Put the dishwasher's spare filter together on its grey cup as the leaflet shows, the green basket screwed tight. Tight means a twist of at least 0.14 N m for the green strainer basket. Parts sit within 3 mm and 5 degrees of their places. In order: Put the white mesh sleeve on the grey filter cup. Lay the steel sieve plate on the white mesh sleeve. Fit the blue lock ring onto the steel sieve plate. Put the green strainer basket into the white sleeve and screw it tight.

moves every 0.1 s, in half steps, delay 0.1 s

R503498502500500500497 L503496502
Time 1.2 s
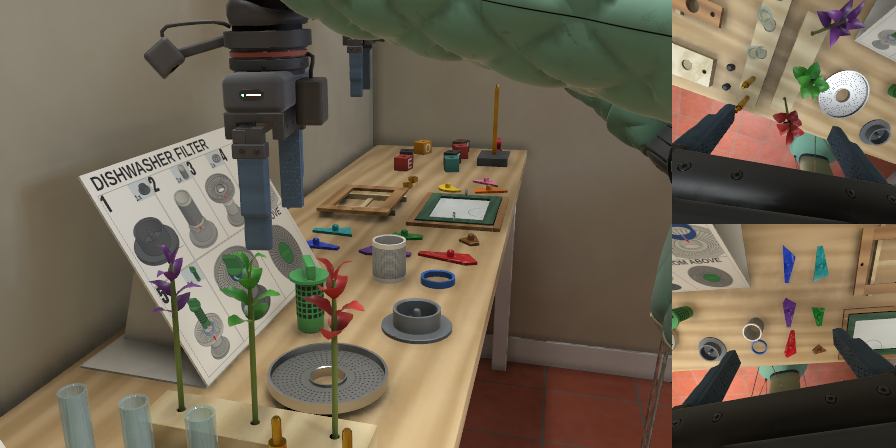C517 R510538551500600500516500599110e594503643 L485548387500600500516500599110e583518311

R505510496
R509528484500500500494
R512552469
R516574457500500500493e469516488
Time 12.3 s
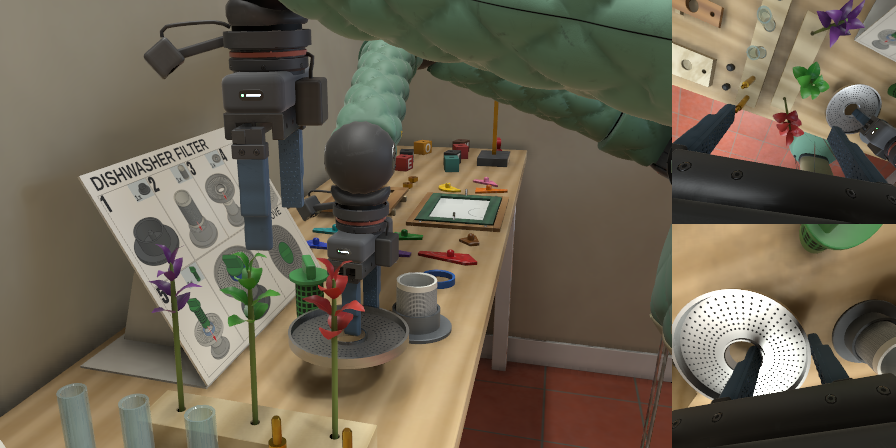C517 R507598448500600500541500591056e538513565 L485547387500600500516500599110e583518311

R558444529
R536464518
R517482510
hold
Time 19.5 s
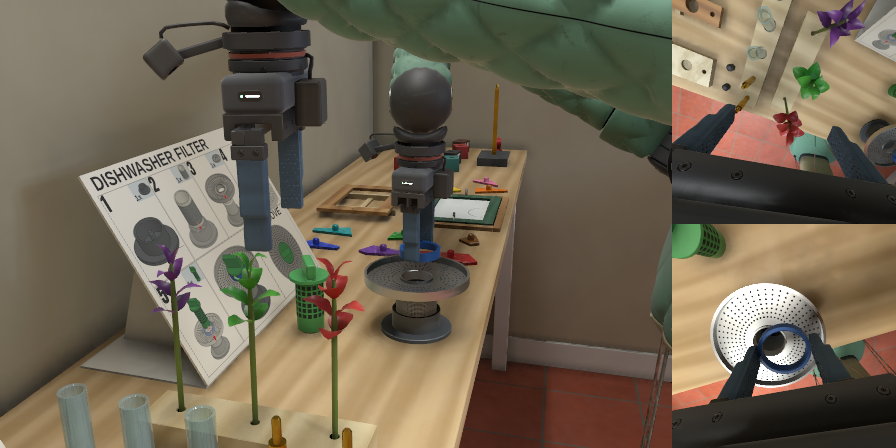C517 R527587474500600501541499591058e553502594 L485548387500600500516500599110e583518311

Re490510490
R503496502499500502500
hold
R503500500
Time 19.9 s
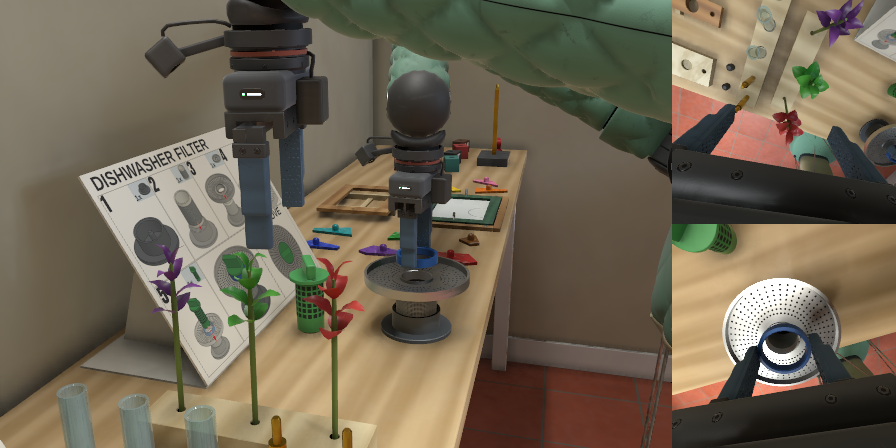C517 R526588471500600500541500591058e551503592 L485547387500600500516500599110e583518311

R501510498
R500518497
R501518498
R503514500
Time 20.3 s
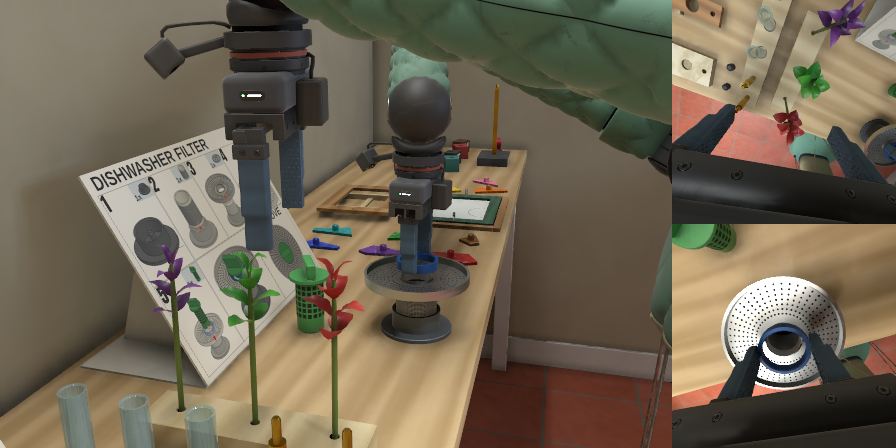C517 R525591471500600500541500591058e550504591 L485548387500600500516500599110e583518311

R503514502
R503512502
R502506501
hold
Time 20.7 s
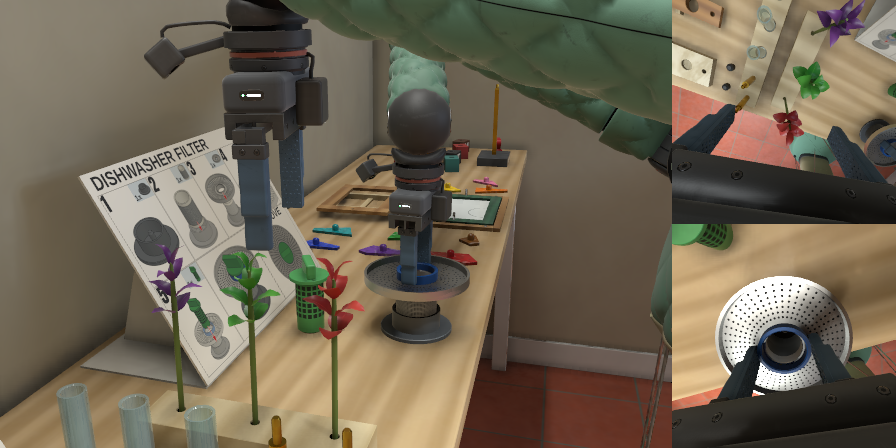C517 R526594471500600500541500591058e549506590 L485548387500600500516500599110e583518311

hold
R502498501498500499514
hold
hold
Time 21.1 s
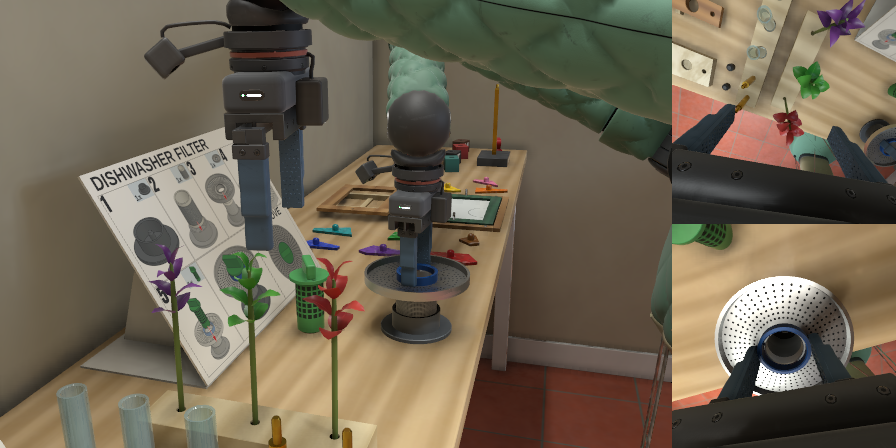C517 R526594471500600500541500591061e549506590 L485548387500600500516500599110e583518311

hold
R503494502
R503480502
R499464502500502500494e505486493
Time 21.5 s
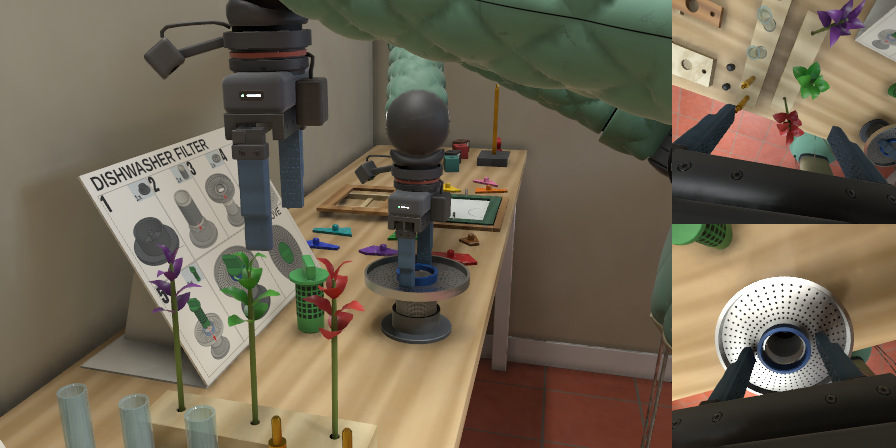C517 R526593471500600500541500591072e549506591 L485548387500600500516500599110e583518311

R473456503500518500500
R446458504502536501485
R426470504500548500500
R413478505499556502491e491496471
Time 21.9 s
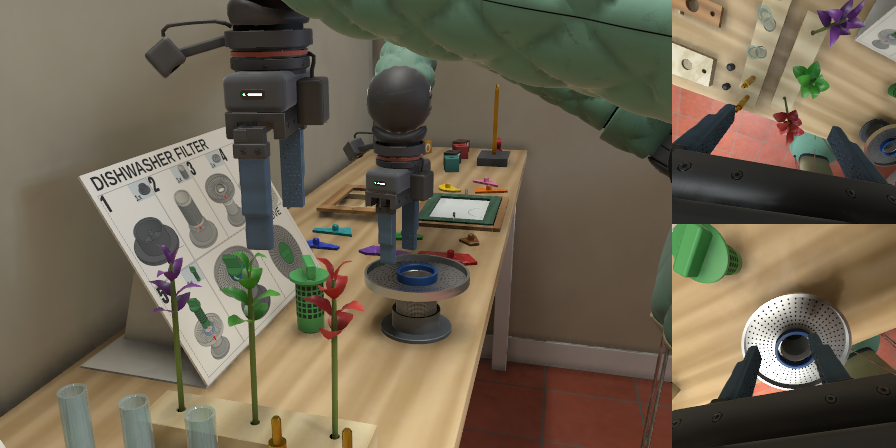C517 R517585471500600500557500582057e551502590 L485547387500600500516500599110e583518311

R409484507499560502500e490494466
R411482505499560502493e487498464
R421484505500552500500e484504464
R431486505500546500497e484506464
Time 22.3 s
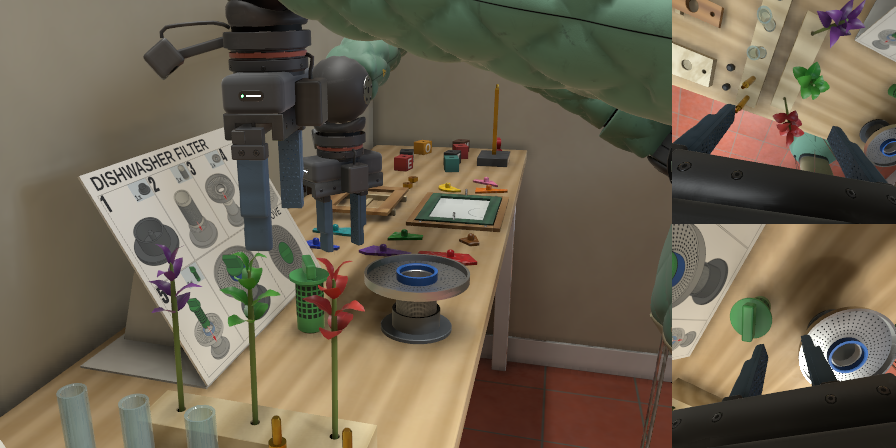C517 R495582472501600500589500546041e550499583 L485548387500600500516500599110e583518311

R449490506500534503500
R468492504500522503500
R486494502
R497496500500504500500
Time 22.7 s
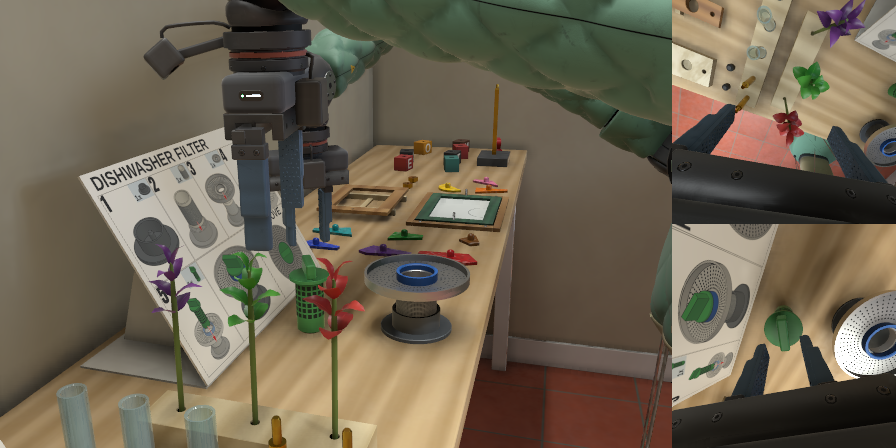C517 R487581472500600500596500529038e549499580 L485548387500600500516500599110e583518311

R502498501
hold
R503502502
R505520503499508502500
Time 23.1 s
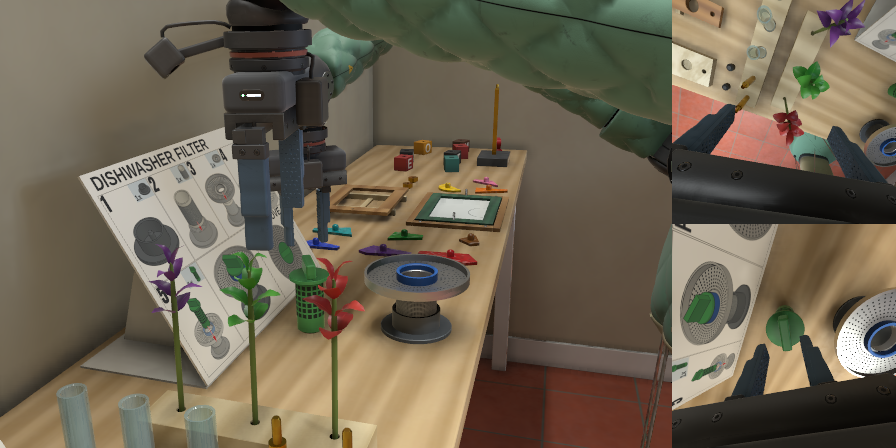C517 R487581472500600500596500528038e549499580 L485548387500600500516500599110e583518311

R505540503499516502500
R503546502500514500500
R503540502500506500462e483522486
R503524502
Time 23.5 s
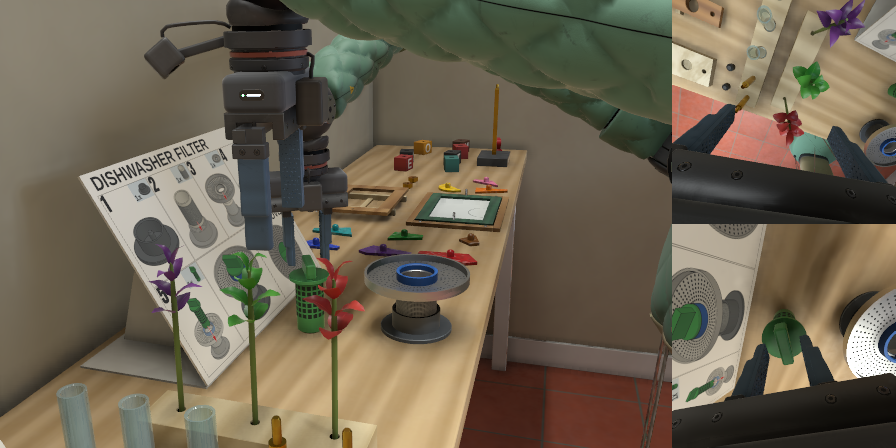C517 R487590472500600500598500520038e548501580 L485548387500600500516500599110e583518311

hold
R503498502
hold
hold
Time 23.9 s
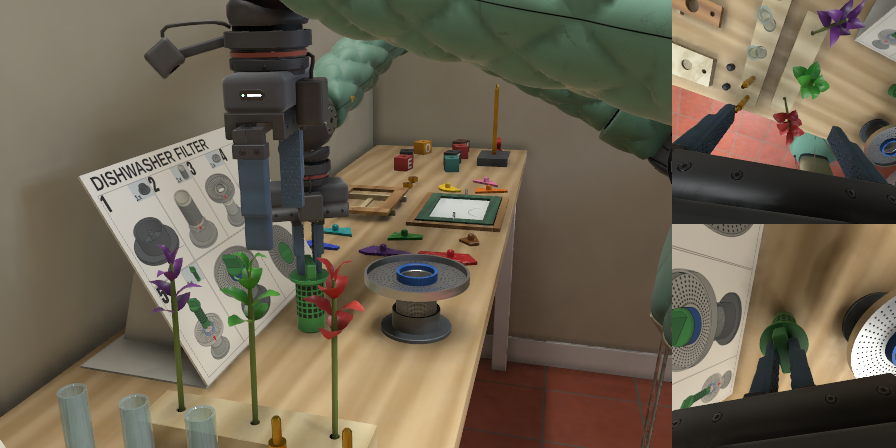C517 R487592473500600500598500520013e547502580 L485548387500600500516500599110e583518311

hold
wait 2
R503478500
R507456500500496500500
R522432501500482500500
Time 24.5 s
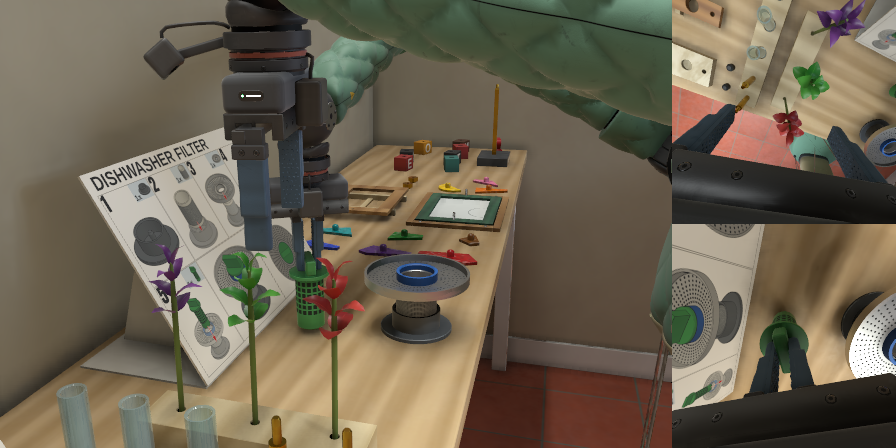C517 R487589472500600500598500520013e547501580 L485548387500600500516500599110e583518311

R542416500500468500500e516478509
R559408500500454500500e520476514
R570410498500444500500e517484517
R586430497500440500500e514492522
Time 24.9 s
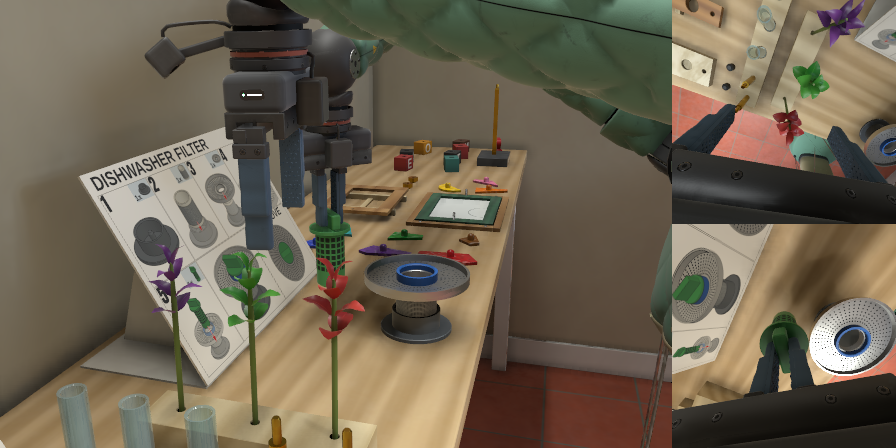C517 R499569472499600500585501552013e554494585 L485548387500600500516500599110e583518311

R597458498501440498500e508500520
R600482497501444498500e503508520
R591502496501452498500e497514515
R573508498501464498500e494514508
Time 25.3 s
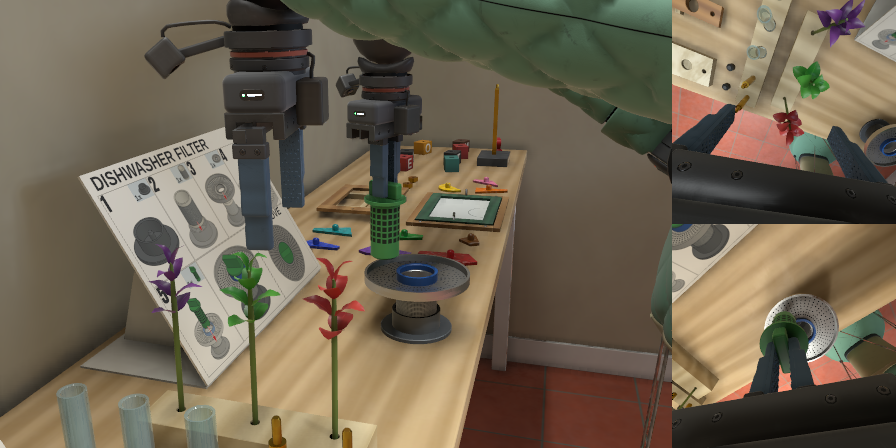C517 R519565471499600500557500582013e557493591 L485548387500600500516500599110e583518311

R547506499498476499500e492512504
R524502500e491512499
hold
R504498501500500500500
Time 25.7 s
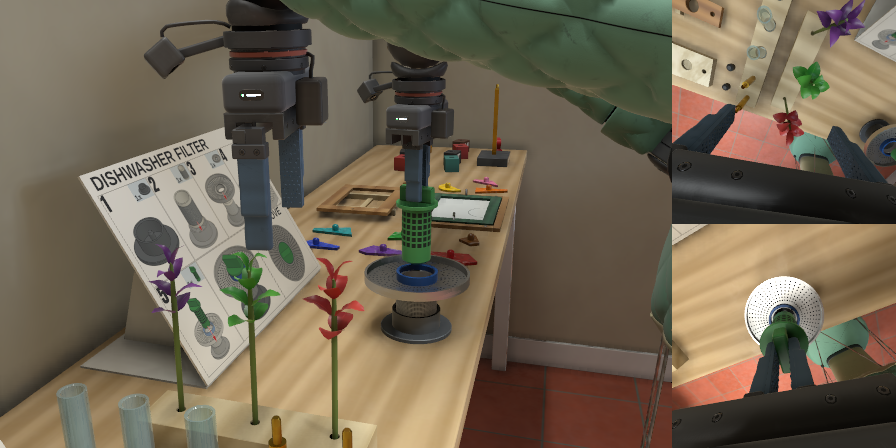C517 R526566471500600500548500588013e557493592 L485548387500600500516500599110e583518311

hold
hold
hold
R502514501
R502530501
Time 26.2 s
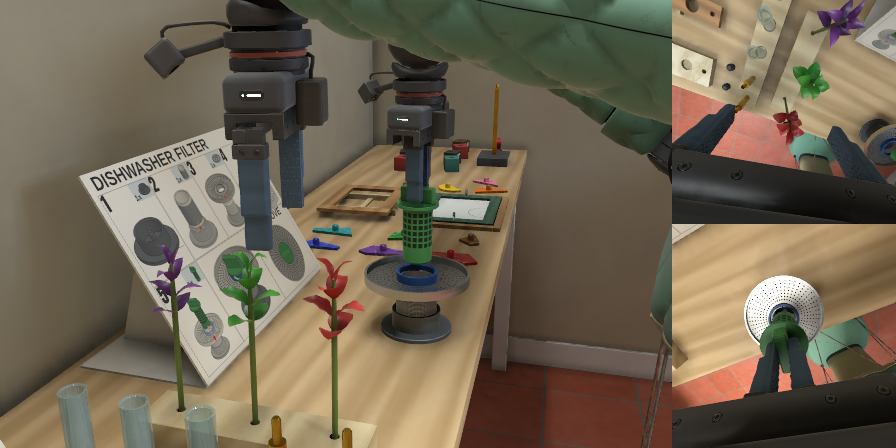C517 R526566471500600500548500588013e557494592 L485548387500600500516500599110e583518311

R502536501
R502536501
R502544501e481522489
R503550502
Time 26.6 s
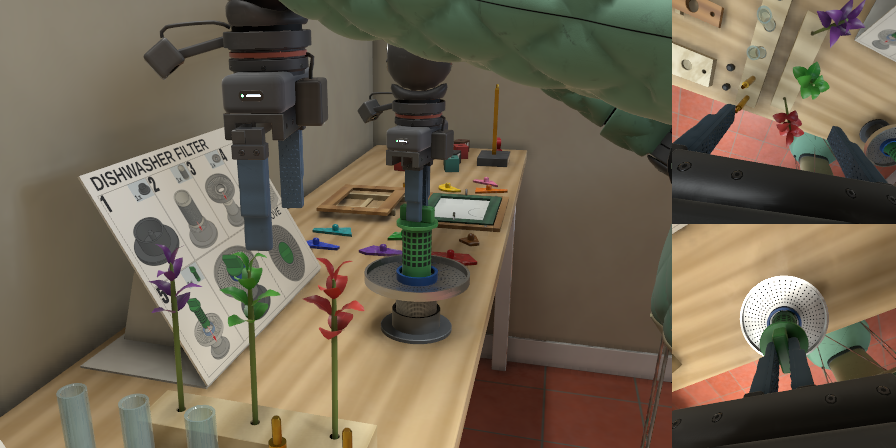C517 R526574470500600500548500588013e555497592 L485548387500600500516500599110e583518311

R503550502
R502544501500500500500
R502530501
R503520502
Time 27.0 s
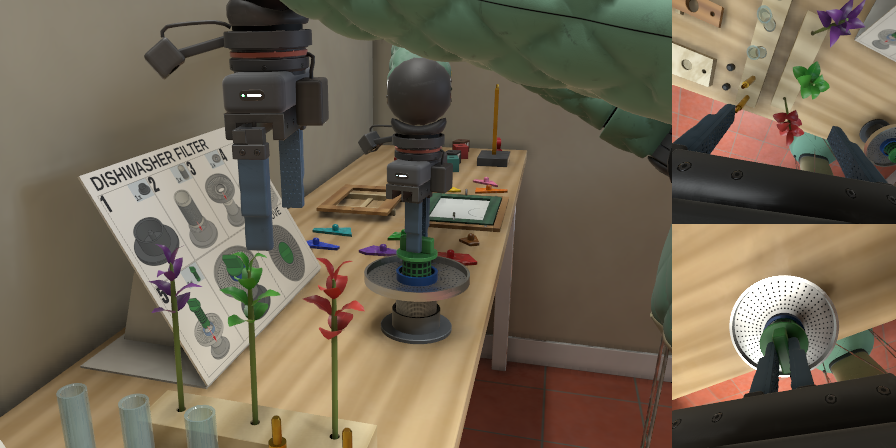C517 R526585470500600500548500588013e552502591 L485548387500600500516500599110e583518311

R503510502
hold
hold
hold
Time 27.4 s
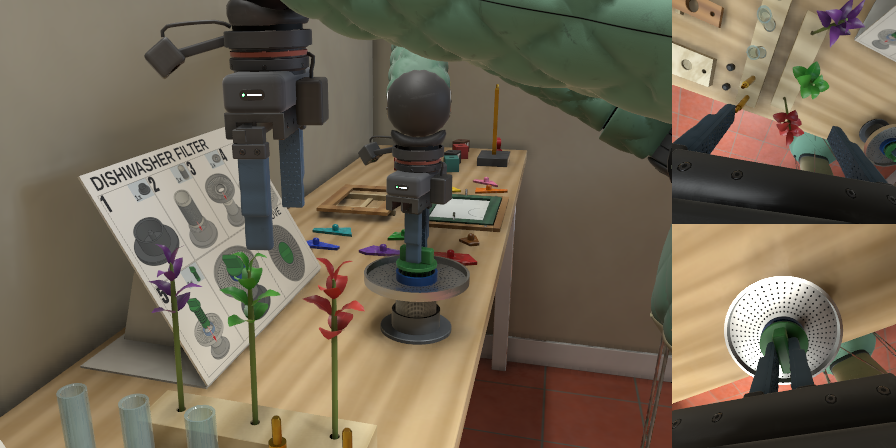C517 R526588471500600500548500588013e551503591 L485548387500600500516500599110e583518311

R502502501500518500500e498494486
R502504501500542500500
R502504501502574501500
R502504501500598500500e512462472
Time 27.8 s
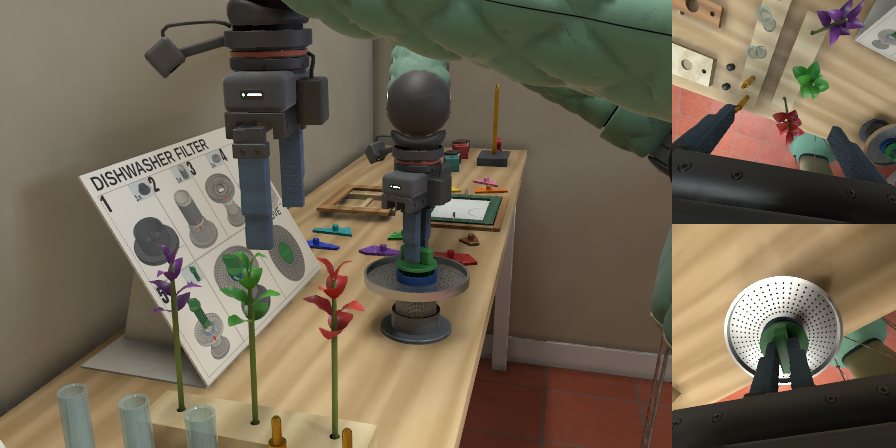C517 R526588471500600500566500575013e552500590 L485547387500600500516500599110e583518311

R502506501500610500500
R502506501500616500500e519450462
R502506501500620500500
R502506501502620501500e526444452
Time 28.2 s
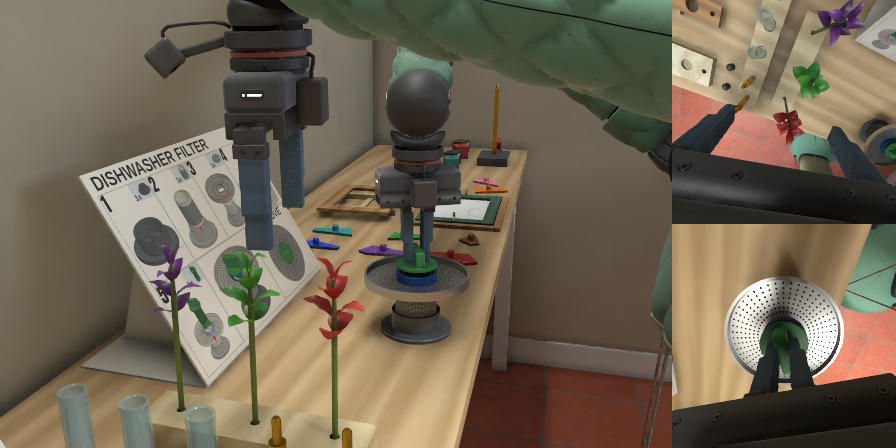C517 R526588471500600499600500501013e557489585 L485548387500600500516500599110e583518311

R502506501502620501500
R503506502502622501500e532440441
R503506502500618500500e533438435
R503504502501618498500
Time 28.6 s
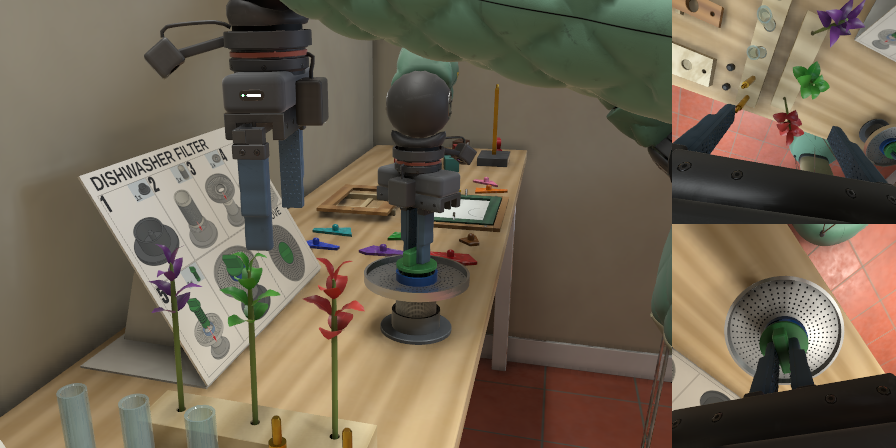C517 R526588470500600499552499415013e568471574 L485548387500600500516500599110e583518311

R503504502503616500500
R503506502501618498500e540446416
R503504502501620498500
R503504502501616498500
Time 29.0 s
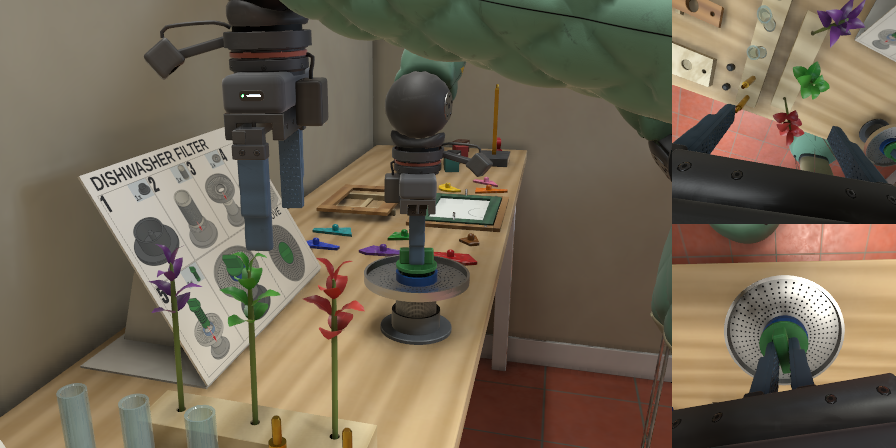C517 R526588470500600499478499402013e576461563 L485548387500600500516500599110e583518311

R502502504500598500500
R502500504502574501540e510490458
R500500503502544501540
R500500503500516500540e486510492
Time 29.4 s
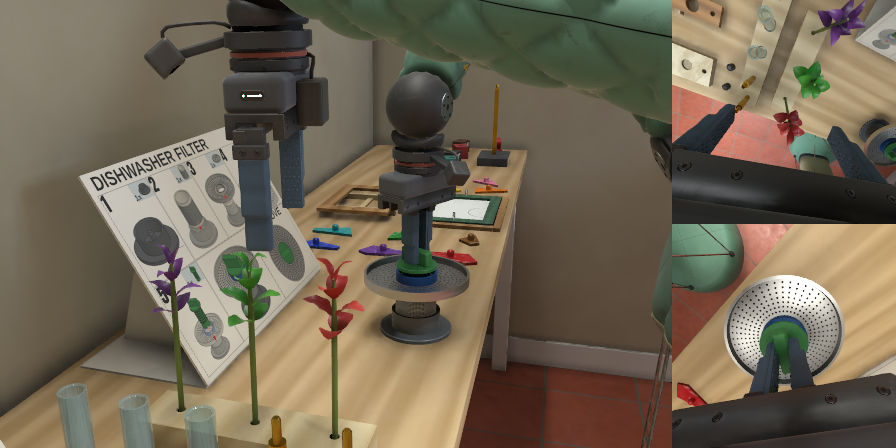C517 R525589471500600500422500437028e585453550 L485548387500600500516500599110e582518311

R503498502500502500535
R504496501
R504496501502500501500
R503496500502496501500
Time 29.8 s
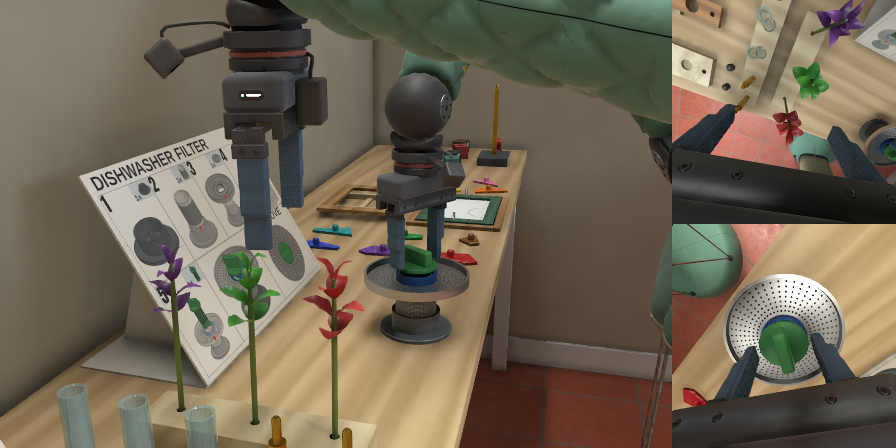C517 R526589471500600500421500438063e585453550 L485548387500600500516500599110e583518311

R502496501500458500500
R503498502500414500500
R501498506500392500500
R500496503500390500500
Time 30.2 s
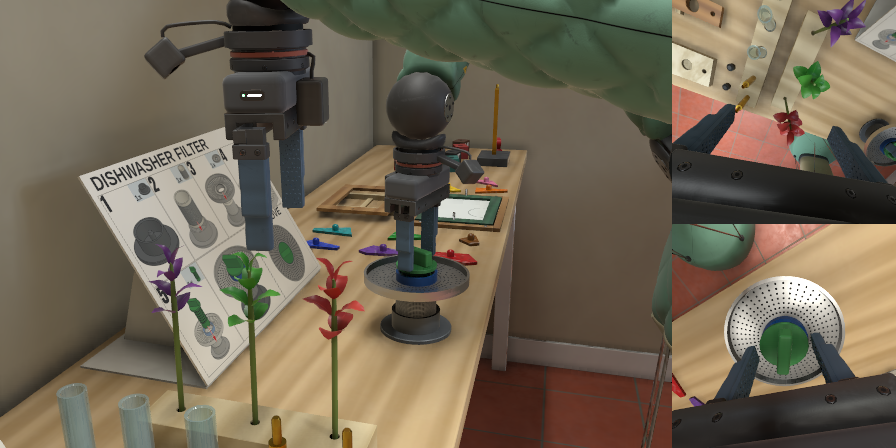C517 R526589471500600500455500411063e580457557 L485548387500600500516500599110e583518311

R503496500500390500500
R504498498500390500500e442570554
R503498500500390500500
R503498502500390500500e448572546
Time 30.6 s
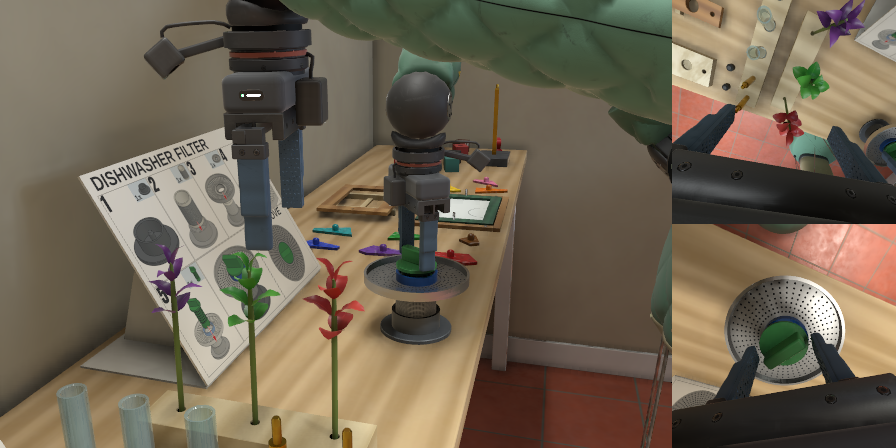C517 R526588470500600500538501408063e569470572 L485548387500600500516500599110e583518311

R502498504500392500500
R503498502500388500500e454570534
R502498501500388500500
R502498501500388500500e460568526
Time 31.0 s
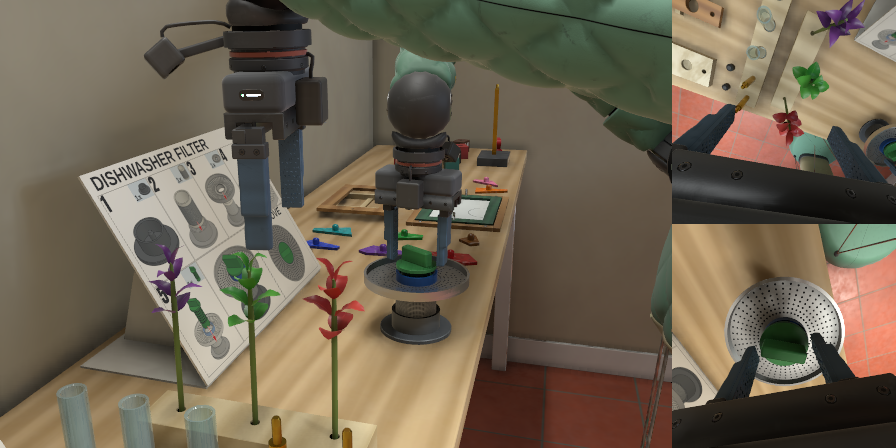C517 R526588471499600500595501468063e560484582 L485548387500600500516500599110e583518311

R502498501501390498500
R503498502501388498500e466564517
R503498502500392500500
R503498502500388500500e471560514
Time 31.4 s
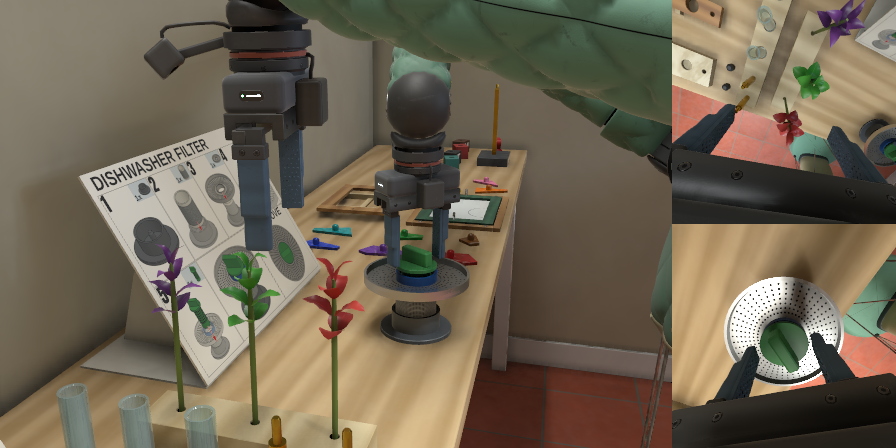C517 R526588471500600500587500549063e553497589 L485548387500600500516500599110e583518311

R503498500500388500500
R503498500500390500500e474554506
R502498501500388500500
R502498501500388500503e478552507
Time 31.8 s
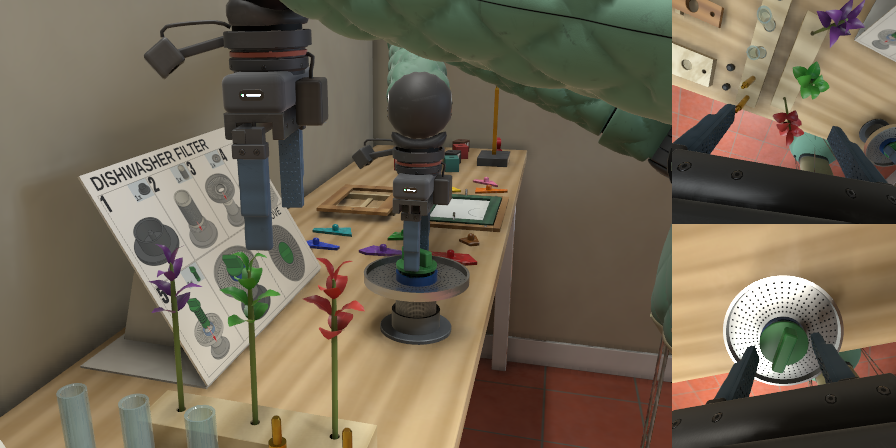C517 R526588471500600500519500598063e549508592 L485548387500600500516500599110e583518311

R503498502500392500500
R503496502500394500460e480550501
R502498501500428500460
R502498501500470500460
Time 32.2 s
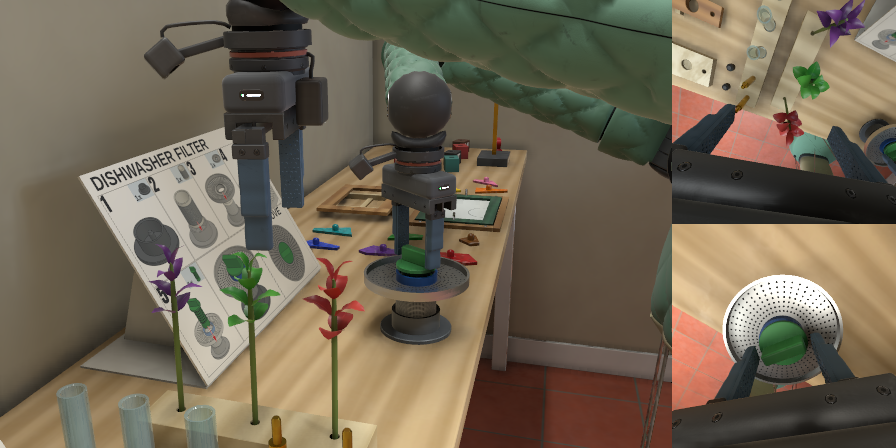C517 R526588471500600500441500581048e545520595 L485548387500600500516500599110e583518311

R502498501500492500490
R503498500500498500490
R503498500500500500490
hold
